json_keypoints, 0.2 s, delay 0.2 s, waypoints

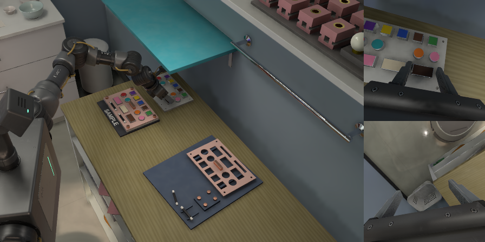R 416 -451 257, 0 0 -100, 0 100 0, 110. L 565 653 37, 53 22 -82, 39 -92 0, 58. Base. Camera 421 -803 1289, 10 71 -69, 99 -14 0
{"right": {"points": [416.5, -450.8, 377.0, 416.5, -515.7, 257.0, 416.5, -385.7, 257.1]}, "left": {"points": [501.0, 625.7, 135.1, 579.9, 616.7, 37.1, 549.7, 688.3, 37.0]}, "base": [0.0, 0.0, 0.000]}

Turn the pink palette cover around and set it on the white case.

{"right": {"points": [416.1, -450.9, 377.0, 416.1, -515.9, 257.0, 416.1, -385.9, 257.0]}, "left": {"points": [501.0, 613.0, 146.8, 579.7, 604.3, 48.6, 549.6, 675.9, 48.8]}, "base": [1.1, 0.0, 0.000]}
